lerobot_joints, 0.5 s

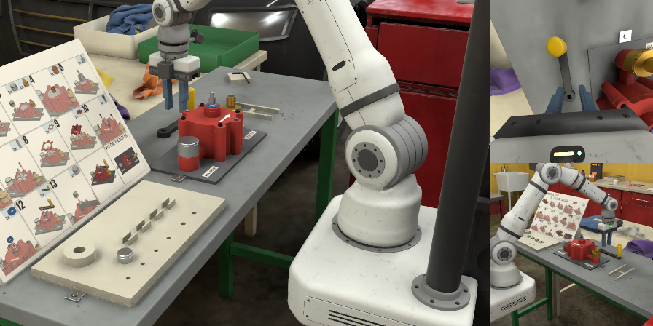R joints 19 30 94 0 57 75, 589 -186 47, 0 0 -100, -100 8 0, 31. Torso joints 441. Camera -94 989 558, 35 -83 -44, -92 -40 1
{"j1.pos": 19.4, "j2.pos": 29.6, "j3.pos": 93.7, "j4.pos": 0.1, "j5.pos": 56.9, "j6.pos": 75.3, "grip.pos": 28, "t1.pos": 440.8}

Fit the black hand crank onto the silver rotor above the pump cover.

{"j1.pos": 19.4, "j2.pos": 32.3, "j3.pos": 94.0, "j4.pos": -0.1, "j5.pos": 53.5, "j6.pos": 71.6, "grip.pos": 28, "t1.pos": 440.8}
